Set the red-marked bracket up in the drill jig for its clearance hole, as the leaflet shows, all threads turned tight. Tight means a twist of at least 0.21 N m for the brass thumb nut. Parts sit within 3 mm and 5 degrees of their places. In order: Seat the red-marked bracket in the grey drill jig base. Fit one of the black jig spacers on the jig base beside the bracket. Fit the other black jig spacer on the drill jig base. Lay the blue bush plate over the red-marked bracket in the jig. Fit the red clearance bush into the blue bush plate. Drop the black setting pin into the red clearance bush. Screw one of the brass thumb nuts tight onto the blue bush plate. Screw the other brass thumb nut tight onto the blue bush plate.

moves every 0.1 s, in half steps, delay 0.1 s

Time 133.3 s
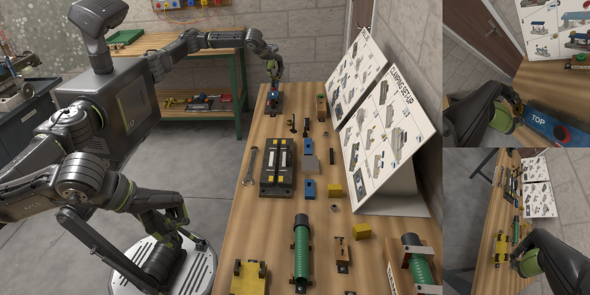C533 R459627369526592470568504573000t514537623i519548625m506544568r490541560l478540555e364605380 L539651620500600500418500443022t515471623i524435624m506434625r490459561l479460555e447606635

L500498500498590499500r500499497l500499498
L500498500498586499500l500499498
L500498500500586500500
L501498498500584500500r499499498l500499498
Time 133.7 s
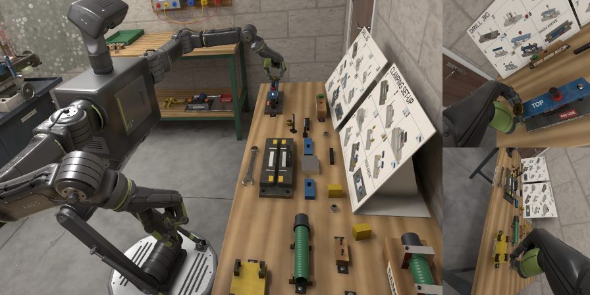C533 R459627369526592470568505573000t514537623i519548625m506544568r490541560l478540555e364605380 L539651620500600499400500509021t516471624i524435625m506435625r490459558l479459553e441607637

L501498498498586499500t500487496i499506498m500506497r500499499l500499499
L499498497498590499500t500497500i500501500m500501500r500500501l500500501
Re500502500 L499498497500586500500t500501500i500498500m500498500e568488467
L499498497500524500500t500502500i500498500m500497500
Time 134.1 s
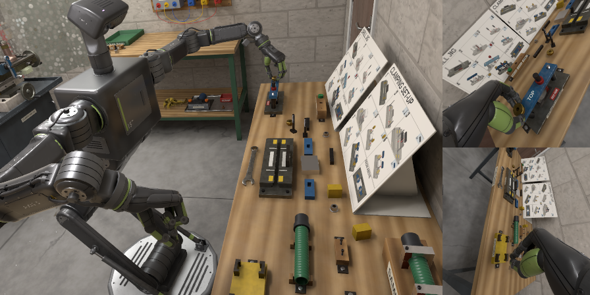C533 R459627369526592470568505573000t514537623i519548625m506544568r490541560l478540555e364605380 L539651621499600499426500567022t516472624i524434625m506434625r490458557l478459552e449606634

L499498497500450500500i500498500m500498500
L496500500502418501500i500499500
L496496500501414498500
L498496499501416498500e463510514
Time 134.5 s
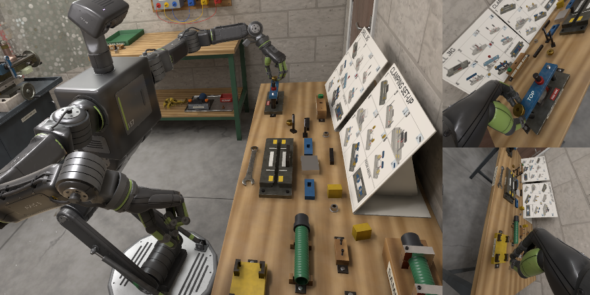C533 R459627369526592470568505573000t514537623i519548625m506544568r490541560l478540555e364606380 L539652620499600499415499553028t516475624i524432625m505432625r490458558l478459553e446606635

Re502500501 L498498499500416500500m500499500r500501502l500501501
L501498498500416500500t500501500l500500502
L500498500501412498500l500500502
L500500500502406501500r500500502
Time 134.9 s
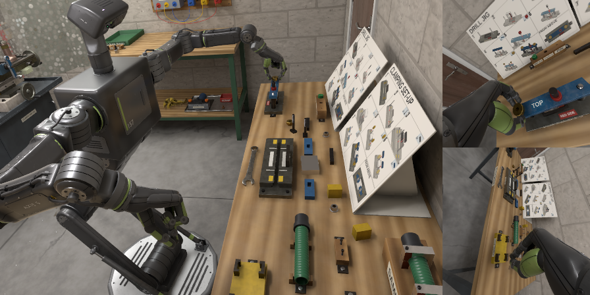C533 R459627369526592470568504573000t514537623i519548625m506544568r490541560l478540555e364606380 L539651620500600499400500493028t516474624i524432625m505431625r490459559l478460554e441607637

L500498500500400500500t499500500i499499500m501500500r500500506l501502505
L500498500501396498500t500494499i499502500m501503499r500500505
L500498500503420499500t500486497i499506499m500507498r500500501l501500501
L500500500502500501500t502479494i499510498m500510497r500500497l501500497
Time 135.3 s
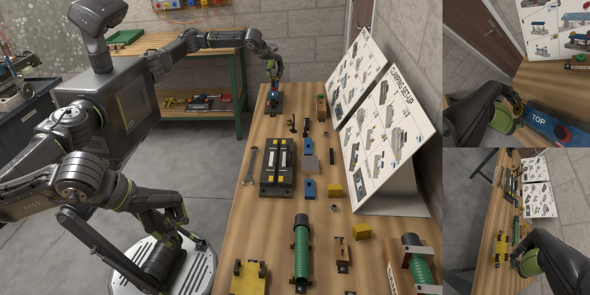C533 R459627369526592470568505573000t514537623i519548625m506544568r490541560l478540555e364606380 L539651620501600499430500428027t515474624i524432625m506432625r490460565l479461558e450606633

Ri499501500 L499500502499572502500
L496498502499598502500t503480494i499509498m500510497r500500497l500500498e441506527
Re502500501 L498498503500600500500t501480494r500500497l500500498
Re500496500 L502498501498592499500l500499498e469510511
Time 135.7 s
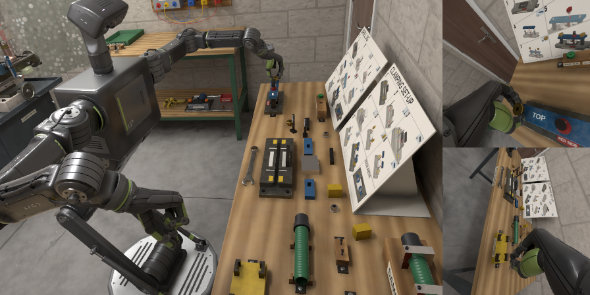C533 R459627369526592470568504573000t514537623i518548625m506544568r490541560l478540555e365606380 L539652620500600500411500454022t517470624i524434625m506434625r490460561l479461556e445606635

L502498501497586501500i498510497r500500497l501499498
L500498500497586501500
Ri500502500 L501500498498586499500r499499498l500499498
L501498498498584499500t500483494i499508497m500508497
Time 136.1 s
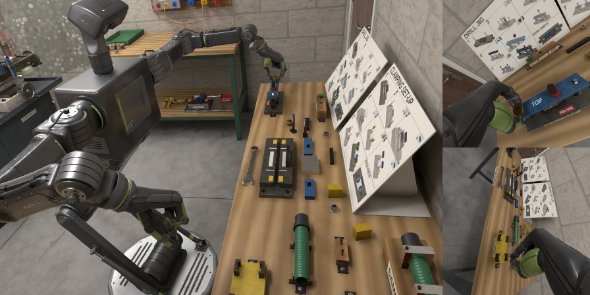C533 R459627369526592470568505573000t514537623i518548625m506544568r490541560l478540555e364606380 L539651620499600499402499519022t517471624i523434625m506434625r491460558l479460553e442607637

L501498498498588499500t500493498i500503499m500503499r500499500l500501500
Ri500502500 L501498498498594499500t500501500i500499500m500499500r501501501l500501501
Ri500502500 L499496497499574497500t500502500i500497500m500497500
Ri500502500 L499496497499538497500l501500501
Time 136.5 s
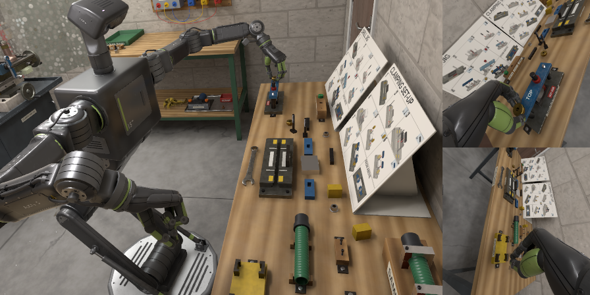C533 R459627369526592470568505573000t514537623i518548625m506544568r490541560l478540555e364606380 L539652620499600499433500574023t517472624i524434625m506434625r490459558l479460552e452606632

Ri500502500
Ri500502500
Ri500502500
Ri500502500 L498500499502478501500
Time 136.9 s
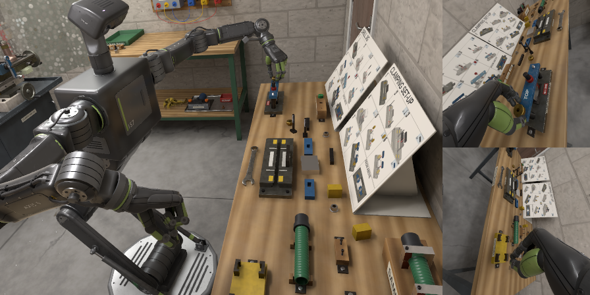C533 R459627369526592470568505573000t514537623i518548625m506544568r490541560l478540555e364606380 L539651620500600499446501584028t517475624i524432625m506432625r491460558l479460553e456605630

Ri500502500 L498500499502440501500
Ri500502500 L497498501502416501500
Ri500502500 L497496501500412500500t500498499
L498496499501414498500
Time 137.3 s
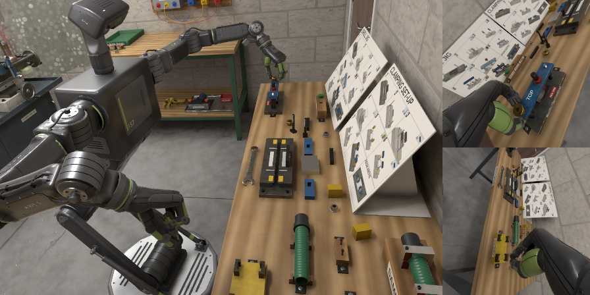C533 R459627369526592470568505573000t514537623i518548625m506544568r490541560l478540555e364606380 L539652620499600500419499559028t517475624i524431625m506431625r491460558l479460553e447606634

L499498497501416498500t500499500
L499498497500416500500
L500500500500414500500
L500500500500408500500m500501500
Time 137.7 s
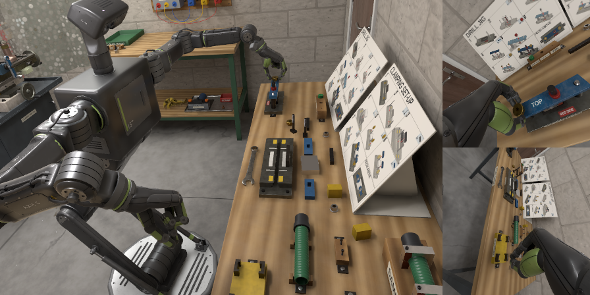C533 R459627369526592470568505573000t514537623i518548625m506544568r490541560l478540555e364606380 L539651620500600500400500500027t517474624i524431625m506431625r491460558l479460553e441607637

L500498500500402500500t498499501i500502501m500503501r499500507l500501506
L500498500501396498500t498498501i500503501m500504501r499500508
Re500502500 L500498500503398499500i500504500m500499500e570490468
L500498500502464501500t501494498i500502499m500503498r500499501
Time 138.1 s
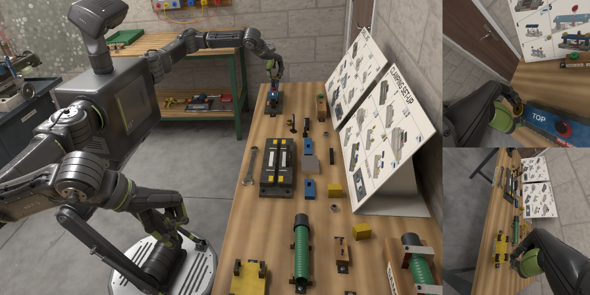C533 R459627369526592469568505573000t514537623i518548625m506544568r490541560l478540555e364606380 L539652620501600499431500428025t515473625i524433626m506432626r490460565l479461559e452606632

L499498502499548502500t502486496i499505498m500507497r500500497l500499498
Ri500503500 L495500504499594502500t502481494i499507498m500510497l501500497
L495498504500602500500t501480494i499508498m500510497r500500497l501500497
Rt501502499 L498498503498596499500t499481493m500510496r500500497l501500498e461510513
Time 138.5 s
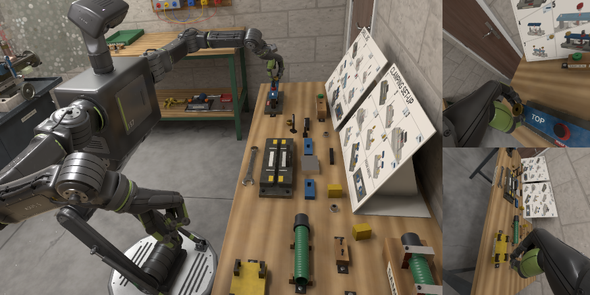C533 R459627369526592470568504573000t514537623i518548625m506544568r490541560l478540555e364606380 L539652620500600499415499447022t517471624i524434625m506433625r490460563l479461557e446606635

Ri500502500e500498500 L501498503498590499500t499480493i498511497m500512496r500500497l500500498
L502498501498586499500r500500497l500500498e496504502
Re497494501 L502498501498586499500i498510497r500500497l500500498
L502496501498586499500e528500489
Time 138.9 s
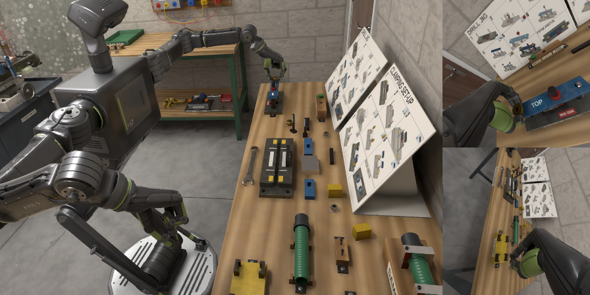C533 R459627369526591470568504573000t514537623i519548625m506544568r490541560l478540555e365606380 L539652620499600500401499512021t517471624i524435625m506434625r490460560l479461555e441607637

Re497496501 L502498501498586499500t499488497i499505499m500506498r500500499
L500498500498590499500t500499500i500501500m500501500r500500501l500500501
Rt501503500 L503496499498576499500t500502500i500498500m500498500
L501498498498510499500t500502500i500498500m500497500
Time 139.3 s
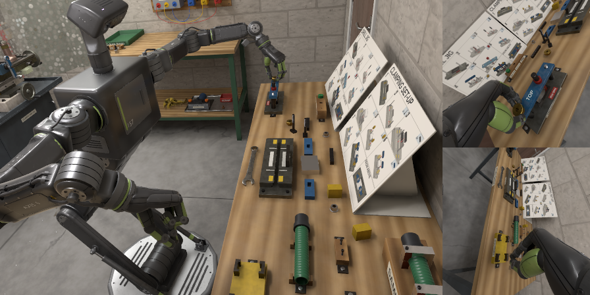C533 R459627369526592469568505573000t514537623i519548625m506544568r490541560l478540555e364606380 L539652620499600500428499569023t517472624i524435625m506434625r491460559l479461553e450605633

L500498500500440500500i500498500
L496496502500414500500i500499500m500499500e441512527
Re502500501 L496496500500414500500
L498496499500416500500e466508512
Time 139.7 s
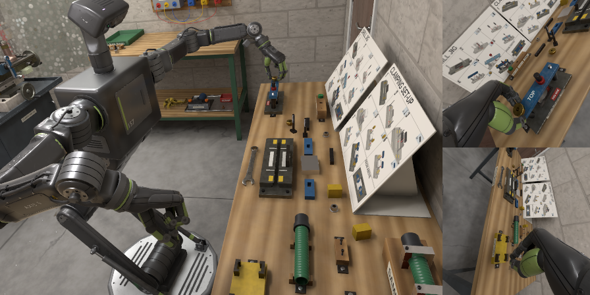C533 R459627369526592470568505573000t514537623i519548625m506544568r490541560l478540555e365606380 L539652621499600500414499551028t517475624i524432625m506431625r491460560l479461554e445606635

Re497496501 L501498498500416500500
L500500500500414500500e497504501
Re499494502 L500496500501410498500
L500500500502406501500t499501500r500500502l500500501
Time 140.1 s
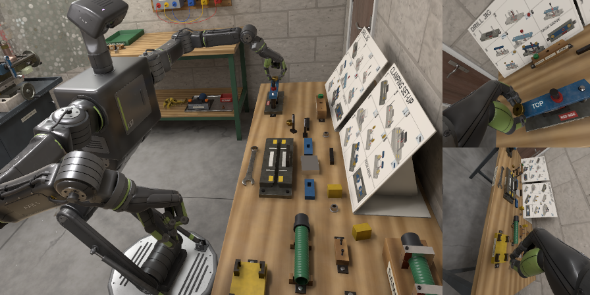C533 R459627369526592470568505573000t514537623i519548625m506544568r490541560l478540555e365606380 L539651620500600499400500490027t517474624i524432625m506431625r491460560l479461554e441607637

L500498500500398500500t498498500r499500506l500500505
L500500500501394498500t499491498i500504499m500504499r499499505l500500504
L500498500503432499500t500483495i499508498m500508497r500499500l501499500
L500498500502516501500t502478493i499511497m500510496r500500497
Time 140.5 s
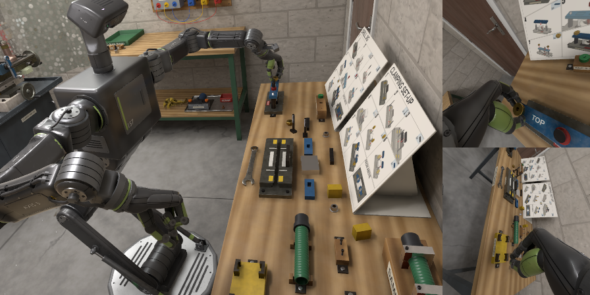C533 R459627369526592470568505573000t514537623i519548625m506544568r490541560l478540555e364606380 L539652620501600499438500422024t515472624i524433625m506433625r490460565l478461558e453606632

L499498502499580502500r500500497
L498498503497602501500m500509497r500500497l500500498e439510525
Re502500501 L499498502498600499500l500500498
Re500494500 L500496500498592499500r500500497l500500498e470510510
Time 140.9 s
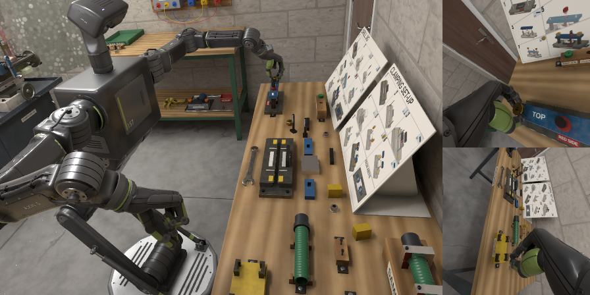C533 R459627369526592470568504573000t514537623i519548625m506544568r490541560l478540555e365606380 L539652620499600499410499457021t516471624i524434625m506434624r490460561l479460556e444606636

L501498498498586499500i498510497r500499497l500499498
L501496498498584499500
L501496498498584499500r500499498l500499498
L501496498498586499500t501485495i499507498m500506498
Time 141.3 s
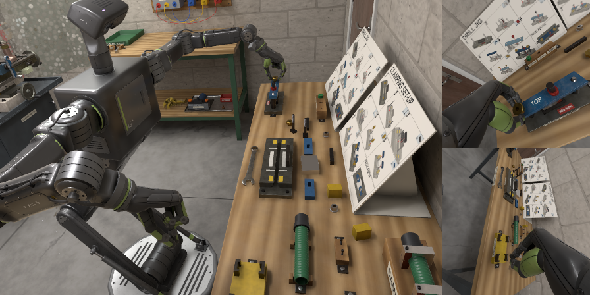C533 R459627369526592469568505573000t514537623i519548625m506544568r490541560l478540555e364606380 L539652620499600500402499521021t516471624i524434625m506434624r490459558l478459553e442607637

L501496498498590499500t500495499i500502500m500502500r500500501l500501500
L499496497498592499500t500501500i500499500m500499500l500501501
L500496496501540498500t500502500i500498500m500498500
L499498497502464501500
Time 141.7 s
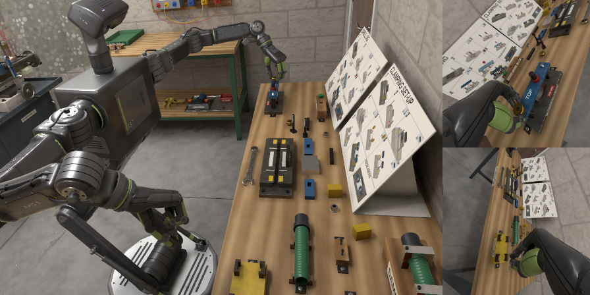C533 R459627369526592470568505573000t514537623i519548625m506544568r490541560l478540555e364605380 L539652621499600499435500576024t516472624i524433625m506434625r490459558l478460552e453606632

L496498500502420501500i500499500m500499500
L496498500501414498500i500501500
L498498499501414498500t500498500
L498498499500414500500
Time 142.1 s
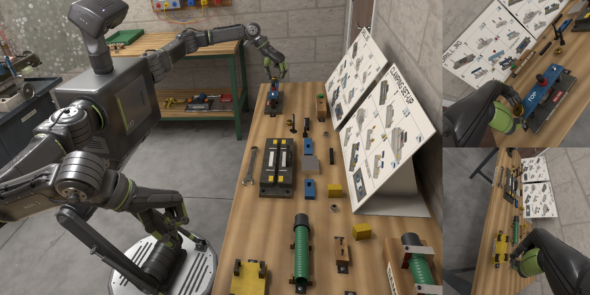C533 R459627369526592470568505573000t514537623i519548625m506544568r490541560l478540555e364605380 L539652620499600500410499543027t516474624i524432625m506432625r490459558l478460553e444607636

L499498497500416500500
L500498500500414500500
L500498500501408498500m500501500
L500498500501402498500t499500500m501499500r500501508l501501507
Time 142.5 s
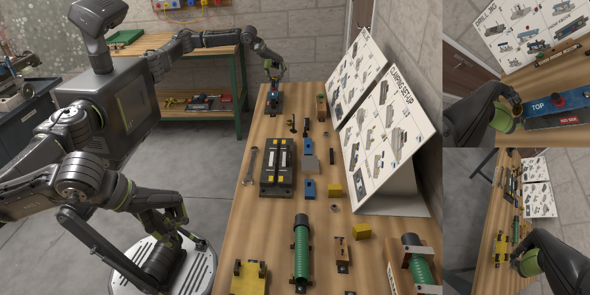C533 R459627369526592470568505573000t514537623i519548625m506544568r490541560l478540555e364605380 L539652620499600499402499481026t516473624i524433625m506432625r490459558l478460553e442607637

Ri500502500 L500498500500396500500t500492498i499503499m501503499r500501507l501501506
Re500502500 L500498500500406500500t501483496i498507499m500507498r500500502l501500502e567490469
L500498500502480501500t502478493i498510498m499510497r500500497l501500498
L499498502502562501500i498510497
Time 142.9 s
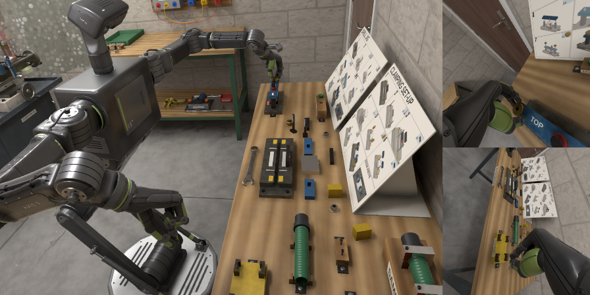C533 R459627369526591469568504573000t514537623i519548625m506544568r490541560l478540555e364606380 L539652620501600499439500421023t515471624i524433625m506432624r490460564l479461558e453606632

L498500503498598499500t503479493i499511497m500510497r500500497l500500498
L498498503498602499500r500500497l500500498e447512521
Re502500501 L499498502498596499500l500499498
L502498501498590499500t501479493r500499497l500499498e481506504
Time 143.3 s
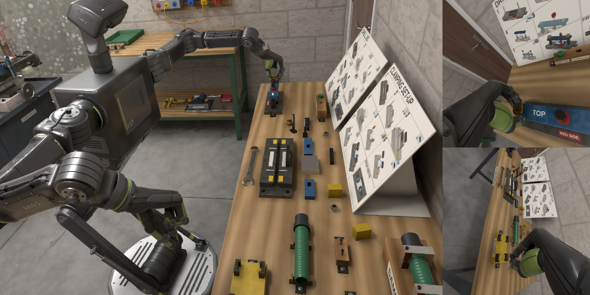C533 R458627369526592470568504573000t514537623i519548625m506544568r490541560l478540555e365606380 L539652620500600500403500475021t516470624i524434625m506434625r490460560l479460554e441607637

Ri500502500e499496502 L502498501498586499500
Ri500502500 L500498500498584499500t500479493i498510497m500508497l500499498
L501498498498584499500t500481494i498509497m500507497
L501498498500588500500t500490498i499504499m500504499
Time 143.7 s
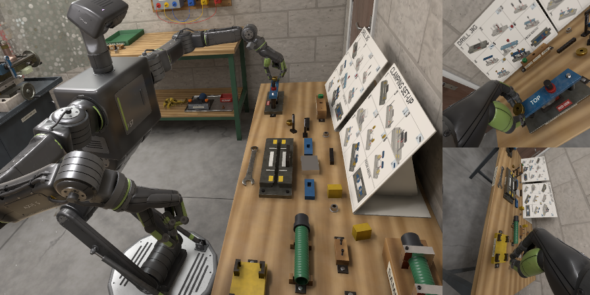C533 R459627369526591470568504573000t514537623i519548625m506544568r490541560l478540555e364606380 L539652620499600499405500531021t516471624i524435625m506434625r491459557l479459552e442607636

L501498498500592500500t501500500i501500500m500499500l500501501
L501498498498566499500t500502500i501498500m500498500r500500501
L499498497498492499500t500502500i500497500m500497500
L498498499502432501500i500498500m500498500
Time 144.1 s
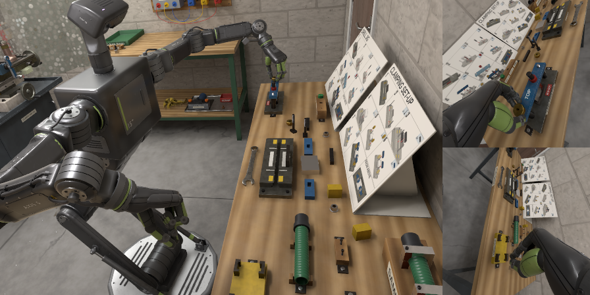C533 R459627369526592470568505573000t514537623i519548625m506544568r490541560l478540555e364606380 L539652620499600499438500578025t517474625i524434625m506433625r491459557l478460552e454605631

L496498500503414499500m501500500
L497496498501414498500t500499499m500501500e452512520
Re502500501 L498498499501414498500
Re500494500 L500498500500416500500t500501500e485508505
